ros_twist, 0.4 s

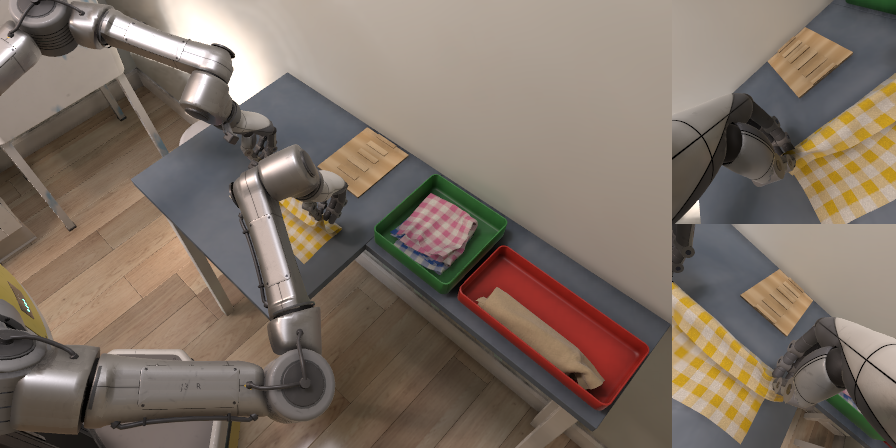R 650 -190 87, -18 -1 -98, 97 14 -18, 0, tips 18 48 132, 24 61 135, 6 59 133, -11 57 131. L 661 34 73, -20 1 -98, -98 7 20, 0, tips 18 -47 132, 24 -62 135, 6 -63 135, -11 -59 131. Base. Camera 293 -709 968, 34 45 -83, 73 -68 -7

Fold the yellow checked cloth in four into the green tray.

right_twist: {linear: {x: -0.053, y: -0.003, z: -0.050}, angular: {x: -0.03, y: 0.20, z: -0.03}}
right_gripper: {position: 0.000}
right_thumb: {thumb_x: 0.000, thumb_y: 0.000, thumb_z: 0.000}
right_index: {index_x: 0.000, index_y: 0.000, index_z: 0.000}
right_middle: {middle_x: 0.000, middle_y: 0.000, middle_z: 0.000}
right_ring: {ring_x: 0.000, ring_y: 0.000, ring_z: 0.000}
left_twist: {linear: {x: -0.044, y: -0.002, z: -0.032}, angular: {x: 0.01, y: 0.19, z: 0.00}}
left_gripper: {position: 0.000}
left_thumb: {thumb_x: 0.000, thumb_y: 0.000, thumb_z: 0.000}
left_index: {index_x: 0.000, index_y: 0.000, index_z: 0.000}
left_middle: {middle_x: 0.000, middle_y: 0.000, middle_z: 0.000}
left_ring: {ring_x: 0.000, ring_y: 0.000, ring_z: 0.000}
cmd_vel: {linear: {x: 0.000, y: 0.000}, angular: {z: 0.000}}
